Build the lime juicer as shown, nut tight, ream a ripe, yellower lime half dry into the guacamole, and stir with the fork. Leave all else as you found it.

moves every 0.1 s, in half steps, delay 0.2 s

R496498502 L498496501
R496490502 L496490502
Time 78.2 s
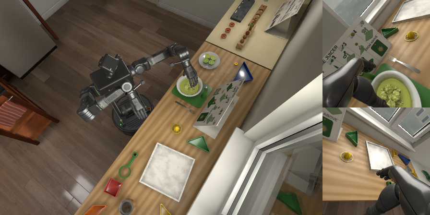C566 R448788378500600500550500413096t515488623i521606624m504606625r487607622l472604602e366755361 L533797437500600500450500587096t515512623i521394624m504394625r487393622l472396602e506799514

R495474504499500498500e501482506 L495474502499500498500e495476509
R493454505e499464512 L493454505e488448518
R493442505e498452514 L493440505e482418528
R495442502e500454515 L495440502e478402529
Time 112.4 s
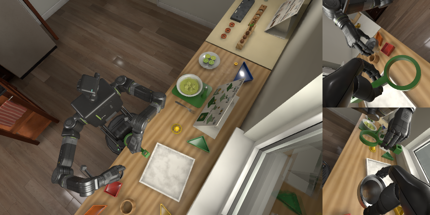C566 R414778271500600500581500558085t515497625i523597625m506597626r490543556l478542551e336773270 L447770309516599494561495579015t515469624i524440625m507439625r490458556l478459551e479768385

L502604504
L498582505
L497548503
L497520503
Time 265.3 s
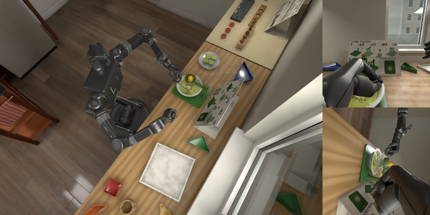C566 R508798366576565506489504599000t521544580i517548624m506543575r490540567l478539560e412799321 L512807441512563423415547526000t515458624i524452625m505447625r490457556l478458551e449792553

L497490554501500508500i497508497
L487476541500500520500e477428523
L481468521501500528500e488430512
L478466499503500531500e500452500
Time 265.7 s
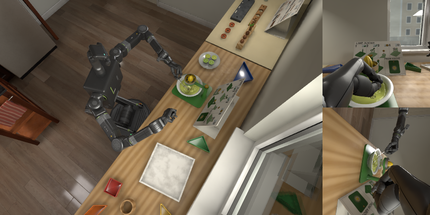C566 R508798366576565506489504599000t521544580i517548624m506543575r490540567l478539560e412799321 L513807451512563423416548525000t514457623i523452625m506446625r490457556l478458551e443790558

L478476470503502527500e518474486
L484484453502502519500t504488496i499505498m500507497e532484473
L491496445502500504500t503493498i499503499m500504498
L498506446500500491500
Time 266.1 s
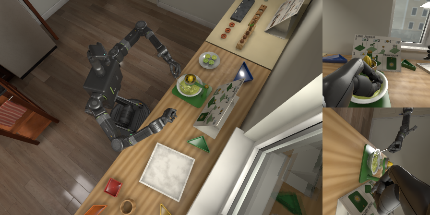C566 R508798366576565506489504599000t521544580i517548624m506543575r490540567l478539560e412799321 L509802450500565424408531526000t514457623i523452625m505446625r490457556l478458551e443780559

L506518458498500481500t503490497
L515524478497500473500t503488496i499504498m500505498
L518528505496500471500t503486495i499505498m500506498
L518526527497500473500t503484494i498506498m500507497
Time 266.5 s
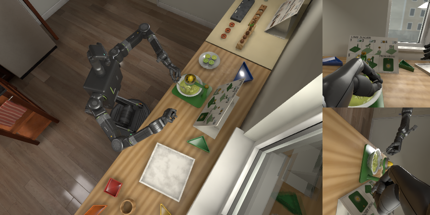C566 R508798366576565506489504599000t521544580i517548624m506543575r490540567l478539560e412799321 L510804440505565424411537526000t515459624i523452625m506446625r490457556l478458551e449782554

L514516546499500483500t503483493i498507497m500509496
L507504556499500494500t503482492i497508496m499510495
L495488553500500509500
L485476541500500520500t504483494i498505498
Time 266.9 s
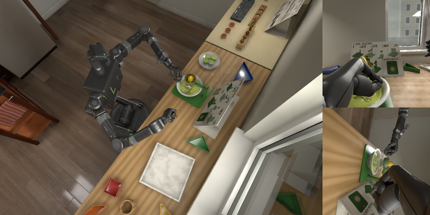C566 R508798366576565506489504599000t521544580i517548624m506543575r490540567l478539560e412799321 L513809446514562423418551526000t514458624i523453625m507446625r490457556l478458551e447790556

L480468520501500528500t503487495i499503498m500508496
L479468498503500531500t503492498i500502500m501504499
L481474471503500527500t503490497i500503499m501505498
L484484454504500518500t503492497i500503499m500504498
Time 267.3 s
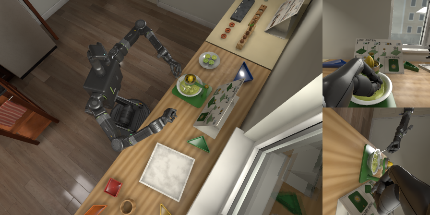C566 R508798366576565506489504599000t521544580i517548624m506543575r490540567l478539560e412799321 L511804453506564423411538525000t513458624i523454624m505447625r490457556l478458551e441778560

L490496443502500504500
L497506444500500491500t502492497
L506518458497500479500t501490497m500505498
L513524479497500473500t502489496i498504498m500506497
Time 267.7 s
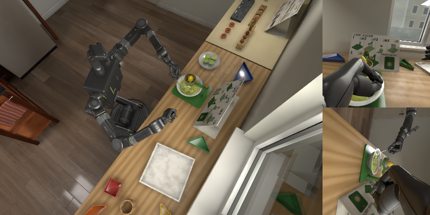C566 R508798366576565506489504599000t521544580i517548624m506543575r490540567l478539560e412799321 L509802446500565424408529526000t515459624i524453625m506446625r490457556l478458551e446772556

L518526505496500471500t502488496i498503498m500505498
L519522529497500473500t503487495i498505497m499506497
L514514546498500481500t503486494i497506497m499507497
L504504555499500494500t503485494i497509497
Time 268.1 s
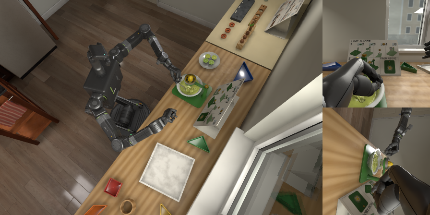C566 R508798366576565506489504599000t521544580i517548624m506543575r490540567l478539560e412799321 L512807441511563423415546525000t514456623i524451625m506448624r490457556l478458551e449783553

L494488546501500506500t503485494i497507497
L487480536501500517500i498508496
Re501502502 L482472519502502523500t503489496i498505497m500506497r500499498l500499499e486414504
L480470504502500530500t501499500i500501500m500501500e493404490
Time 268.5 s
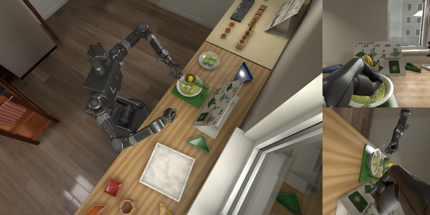C566 R508798366576565506489504599000t521544580i517548624m506543575r490540567l478539560e412799321 L513807451513563423416548525000t514455623i523451625m506448625r490457556l478458551e444784558

L481472482503500527500t501500500i500500501m500501500r500500501l500500501e506422480
L483480462503500523500t501500499m500501500r500501503l501501503
L488492448502500510500m500501499r500501504l501502503
L495502443501500497500r500501503l501501503
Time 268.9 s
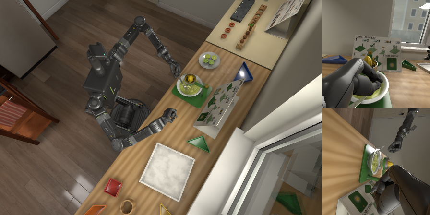C566 R508798366576565506489504599000t521544580i517548624m506543575r490540567l478539560e412799321 L509802451501565424409532526000t514456624i524450626m506447625r490457556l478458551e442767558

L504512455499500483500l501501502
L511520471497500473500
L518524496495500469500r500500501
L520526520496498471500
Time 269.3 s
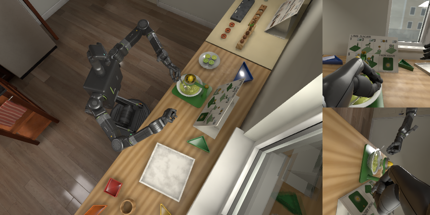C566 R508798366576565506489504599000t521544580i517548624m506543575r490540567l478539560e412799321 L509804441503565424410535527000t514457623i524451625m506448625r490458560l479460554e449772553

L515518539497498479500m500501500
L508508553500500489500
L498494551501500502500
L492484541501500513500
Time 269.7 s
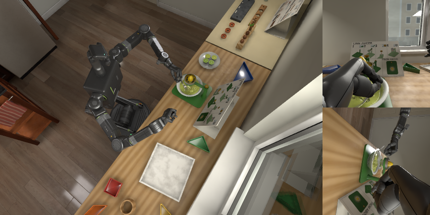C566 R508798366576565506489504599000t521544580i517548624m506543575r490540567l478539560e412799321 L513809445514562423417550525000t514457623i524451625m506448625r490458560l479460554e448786555

L485478526500502520500
L482472510502502525500
L481472497503500527500e496398482
L487478495504498518500e499432483
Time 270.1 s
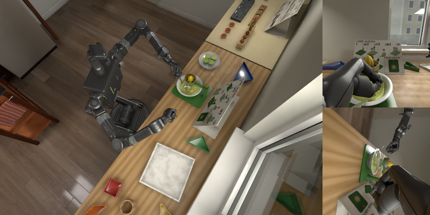C566 R508798366576565506489504599000t521544580i517548624m506543575r490540567l478539560e412799321 L512806453508563423413542526000t514458623i524451625m506448625r490458560l479460554e442777559

Le499468492
L496496502501500502500
hold
L497498499
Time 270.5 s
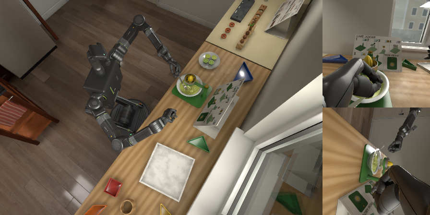C566 R508798366576565506489504599000t521544580i517548624m506543575r490540567l478539560e412799321 L510803452502565424409533526000t514458623i524451625m506448625r490458560l479460554e442763557

B502504500
B507515500
B514530500
B520541501
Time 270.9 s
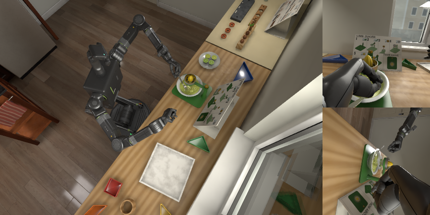C566 R508798366576565506489504599000t521544580i517548624m506543575r490540567l478539560e412799321 L510803453502565424409532526000t514458623i524451625m506448625r490458560l479460554e442762557

B521543501
B519539501
B513526500
hold
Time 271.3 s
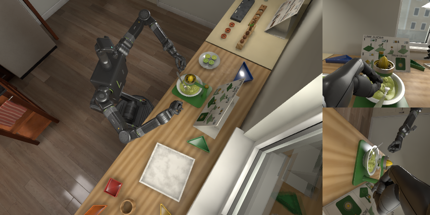C566 R521798382576565506488504599000t521544580i517548624m506543575r490540567l478539560e423799334 L523803468502565424409532525000t514458623i524451625m506448625r490458560l479460554e452762569

hold
hold
hold
hold
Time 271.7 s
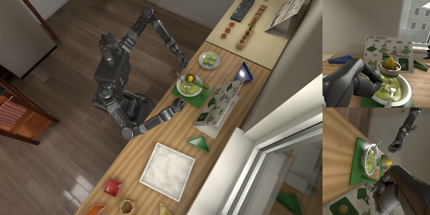C566 R523798384576565506489504599000t521544580i517548624m506543575r490540567l478539560e427799339 L524802470502565424409533526000t514458623i524451625m506448625r490458560l479460554e457763575

hold
hold
hold
hold
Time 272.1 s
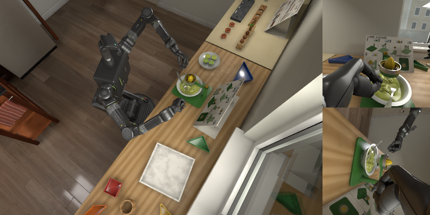C566 R524798385576565506489504599000t521544580i517548624m506543575r490540567l478539560e427799339 L525803471502565424409532526000t514458623i524451625m506448625r490458560l479460554e457762575

hold
hold
hold
Le500512504
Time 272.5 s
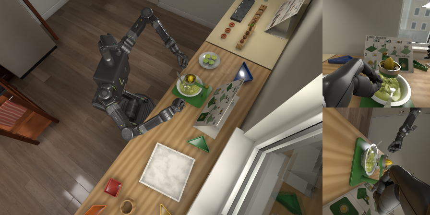C566 R523798384576565506489504599000t521544580i517548624m506543575r490540567l478539560e427799339 L525803471502565424409532526000t514458623i524451625m506448625r490458560l479460554e457762575

Le501522506
Le501532508
Le501534508
Le503544507
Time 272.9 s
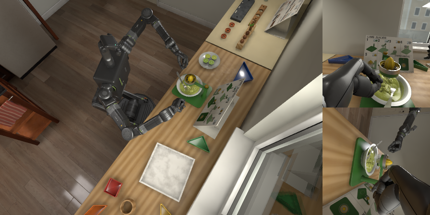C566 R523798384576565506489504599000t521544580i517548624m506543575r490540567l478539560e427799339 L525803471502565424409532526000t514458623i524451625m506448625r490458560l479460554e457764576

Le501542508
Re500502500 Le501542506
Le500540504
Le500542504
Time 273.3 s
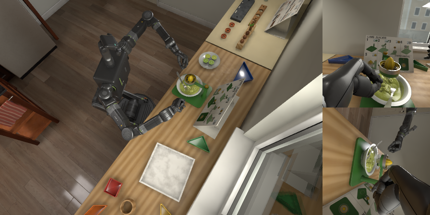C566 R523798384576565506489504599000t521544580i517548624m506543575r490540567l478539560e427799339 L525803471502565424409532526000t514458623i524451625m506448625r490458560l479460554e457772577

Le501538502
Le502536499
Le502536499
Le503540497
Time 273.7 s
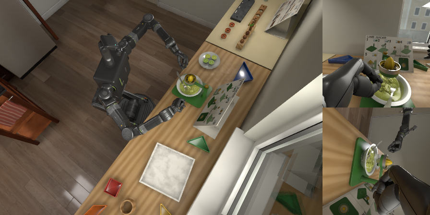C566 R523798384576565506489504599000t521544580i517548624m506543575r490540567l478539560e427799339 L525803471502565424409532526000t514458623i524451625m506448625r490458560l479460554e457780578

Le501540497
Le502538495
Le502540495
Le501542493
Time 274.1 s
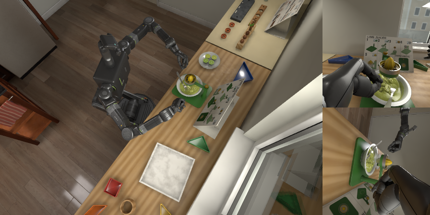C566 R523798384576565506489504599000t521544580i517548624m506543575r490540567l478539560e427799339 L525803471502565424409532526000t514458623i524451625m506448625r490458560l479460554e457788578

Le502544490
Le502542490
hold
hold
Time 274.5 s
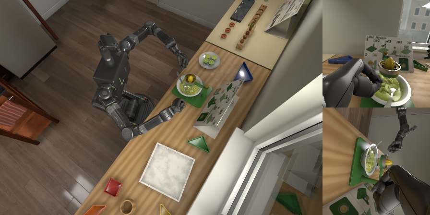C566 R523798384576565506489504599000t521544580i517548624m506543575r490540567l478539560e427799339 L525803471502565424409532526000t514458623i524451625m506448625r490458560l479460554e457796577

hold
hold
L497500503498510495500
L499500507494518492500t501502500i501493501m500498500r500501501l500500501
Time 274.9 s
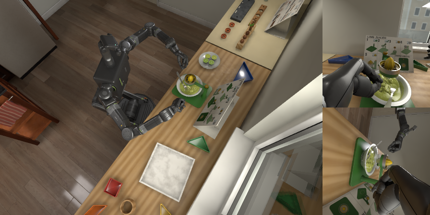C566 R523798384576565506489504599000t521544580i517548624m506543575r490540567l478539560e427799339 L525803471502565424409532526000t514458623i524451625m506448625r490458560l479460554e457799576

L501502513490528487500t501510501i501488501m501491500r500500502l500501503e494530496
L503502516488534483500t501516501i502483501m500486501r500500502l500501504e499554483
L504506518487540480500t500514501i500486500m500488501r500500502l500501504
L502502519484544479500t500508500i500491499m500493500r500500502l500500502
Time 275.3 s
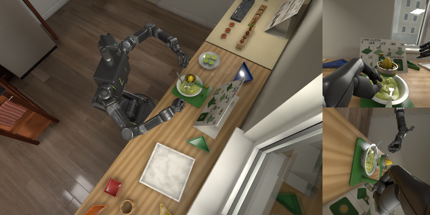C566 R523798384576565506489504599000t521544580i517548624m506543575r490540567l478539560e427799339 L525803472495561421416539536005t515463624i524444627m506442625r490459562l478461556e456801576

L501504517483546477500t500502500i499497499r500500502
L498506516481546476500r500500502
L497514512476544476500
L494518507472540475500r500501501
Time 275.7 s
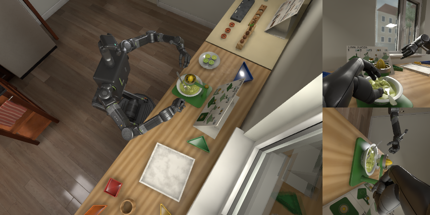C566 R523798384576565506489504599000t521544580i517548624m506543575r490540567l478539560e427799339 L525804476479555419436555554026t515474624i524433626m506433625r490459564l478461559e458815569

L493524503469538474500r500501501
L493526503469536474500
L493524503472534477500
L495522502473532479500
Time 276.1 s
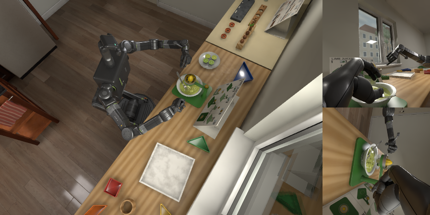C566 R523798384576565506489504599000t521544580i517548624m506543575r490540567l478539560e427799339 L524808478465543417463575554026t515474624i524433625m506432625r490460566l478461559e463825556

L494516501479526483500
L496512500486518489500
L496504500493510494500
hold
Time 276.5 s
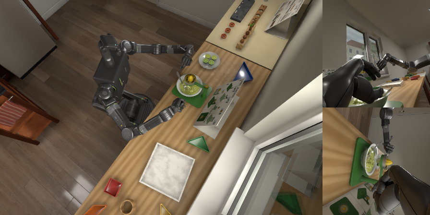C566 R523798384576565506489504599000t521544580i517548624m506543575r490540567l478539560e427799339 L523812479454534418483588545026t515474624i524433625m506432625r490460566l478461559e469828544

hold
L492510491501500502500t500501500i500499500m500499500
L487522480499500503500
L483528472500500504500e486528484
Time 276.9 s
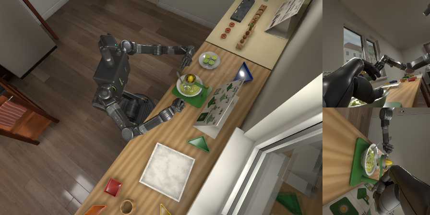C566 R523798384576565506489504599000t521544580i517548624m506543575r490540567l478539560e427799339 L522813478452533419486589544026t515474624i524433625m506432625r490460566l478461559e471828541

L482524475
L482516475499498503500
L483510477
L483506477
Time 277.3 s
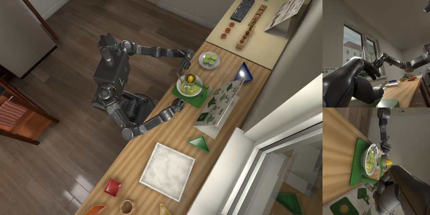C566 R523798384576565506489504599000t521544580i517548624m506543575r490540567l478539560e427799339 L520819473451532419484588544028t515474624i524432625m506432625r490460566l478461559e468832539

L486506478
L490504487
hold
hold
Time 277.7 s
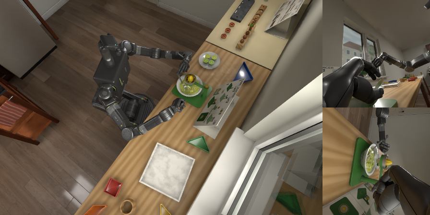C566 R523798384576565506489504599000t521544580i517548624m506543575r490540567l478539560e427799339 L517820469452531418483589543028t515474624i524432625m506432625r490460566l478461559e466835538

L498498501
hold
hold
L499496503
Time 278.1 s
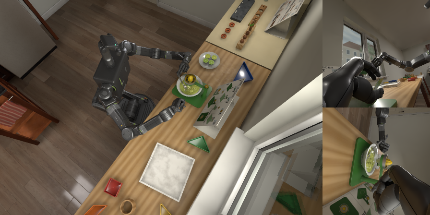C566 R523798384576565506489504599000t521544580i517548624m506543575r490540567l478539560e427799339 L517820469452531418483589543028t515474624i524432625m506432625r490460566l478461559e465836538

Lt500495500i500505500m500505500
hold
Li500506500m500505500
Lt500496500i500506500m500505500
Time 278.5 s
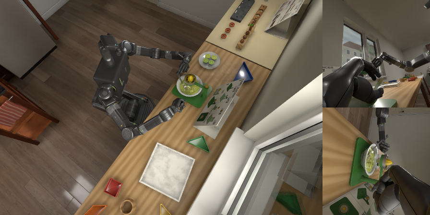C566 R523798384576565506489504599000t521544580i517548624m506543575r490540567l478539560e427799339 L517820469452531418483589543023t515472624i524434626m506434625r490460566l478461559e466836538

Li500506500m500505500
Lt500496500i500506500m500505500
Lt500496500i500506500m500505500
Lt500496500i500506500m500505500
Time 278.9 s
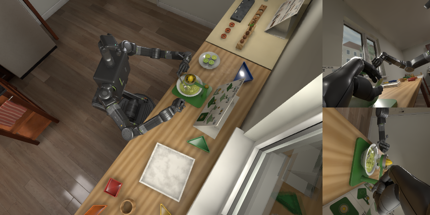C566 R523798384576565506489504599000t521544580i517548624m506543575r490540567l478539560e427799339 L517820469452531418483589543011t515467624i524442626m506441625r490460566l478461559e466836538

Lt500496500i499505499m500505500
Lt500496500i499502499m500505500
Lt500499500i499502499m500502500
Lt501494498i499505499m500502498r500500499
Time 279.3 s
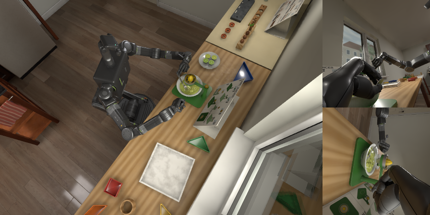C566 R523798384576565506489504599000t521544580i517548624m506543575r490540567l478539560e427799339 L517820469452531418483589543001t515463624i524447626m506447625r490460566l478461559e466836538

Lt502487495i498509497m499505496r500500497l501500497
Lt502482493i498510496m499507496
Lr500500497
Lm500508496r500500497l501499498
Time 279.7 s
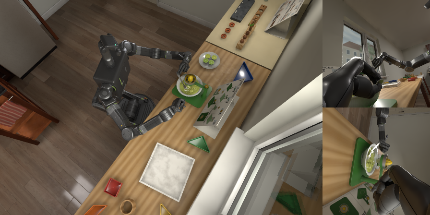C566 R523798384576565506489504599000t521544580i517548624m506543575r490540567l478539560e427799339 L517820469452531418483589543000t515461624i524449625m506448625r490460564l479461557e466836538

L496490500503496503500l501499498
L492482497508490508500m499508496r500500497l500499498
L488474497511486510500
L488468497513482514500r500499497l500500498
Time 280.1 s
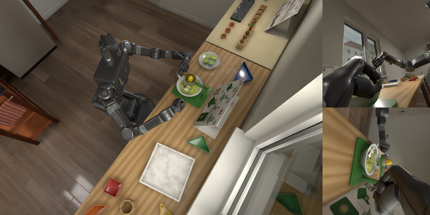C566 R523798384576565506489504599000t521544580i517548624m506543575r490540567l478539560e427799339 L517819469453531418481588544000t515461624i524449625m507448625r490460561l479460555e465836538

L489466494514478516500
L490466491514476518500r500499498l500499498
L491468489514476518500
L494470485514476518500
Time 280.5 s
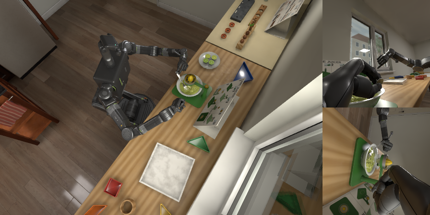C566 R523798384576565506489504599000t521544580i517548624m506543575r490540567l478539560e427799339 L515814467460535415466581549000t515461624i524449625m506448625r490459558l479460553e460837546

L495474485514476518500r499499499l500499499
L501478488514478516500e496466541
L514490502e502478523
L526498519501494502500
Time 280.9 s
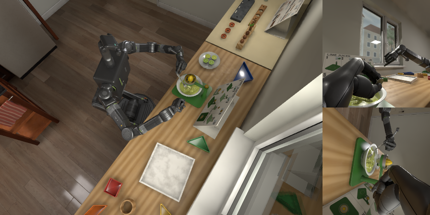C566 R523798384576565506489504599000t521544580i517548624m506543575r490540567l478539560e427799339 L515809464470540413449570550000t515461624i524449625m506448625r490458557l478458551e457834555

L529496531501498502500
L526484534507498506500
L514472531515500513500
L502466523519500518500
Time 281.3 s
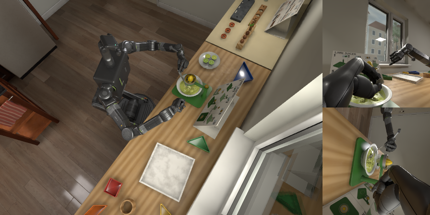C566 R523798384576565506489504599000t521544580i517548624m506543575r490540567l478539560e427799339 L520808468472541413444567549000t515461624i524449625m506448625r490458556l478458551e457830558

L489464509521500517500
L479468496519500518500
L469478483515500513500
L465486474510500507500
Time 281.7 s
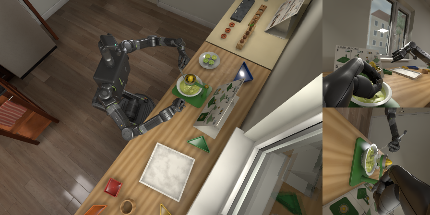C566 R523798384576565506489504599000t521544580i517548624m506543575r490540567l478539560e427799339 L520802472467548419437553557000t515461624i524450625m506448625r490458556l478458551e460821563

L464498468500500500500
L470508467492500492500
L480520474485500487500
L491526480481500482500e485546480
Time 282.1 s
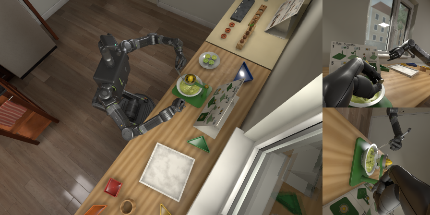C566 R523798384576565506489504599000t521544580i517548624m506543575r490540567l478539560e427799339 L513801467465550421435548559000t515461624i524450625m506448624r490458556l478458551e461817565

L507532490479500481500
L521530502481500482500
L529522516485500487500
L532510523492500492500
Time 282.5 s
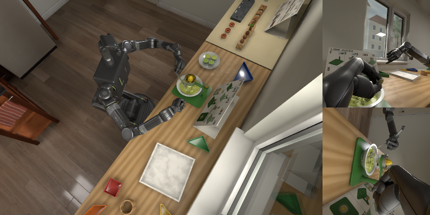C566 R523798384576565506489504599000t521544580i517548624m506543575r490540567l478539560e427799339 L513806463471543415442563552000t515461624i524450625m506448625r490458556l478458551e457826562

L531498530500500500500
L524484535507500506500
L514472531515500513500
L502466523519500518500
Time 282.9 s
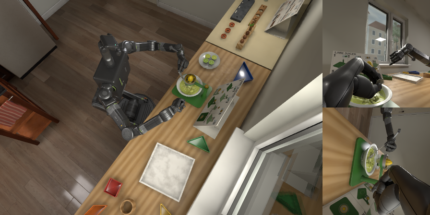C566 R523798384576565506489504599000t521544580i517548624m506543575r490540567l478539560e427799339 L520808468472541413444567549000t515461624i524450625m506448625r490458556l478458551e457831558

L489466509521500519500
L477468497521500517500
L468476481515500513500
L465484474508500508500e500478515
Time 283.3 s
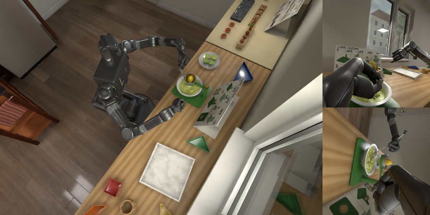C566 R523798384576565506489504599000t521544580i517548624m506543575r490540567l478539560e427799339 L520802472466548419437553557000t514461624i524450625m506448625r490458556l478458551e460822563

L467498469500500500500
L470508467492500492500
L481520471485500487500
L491526480481500482500
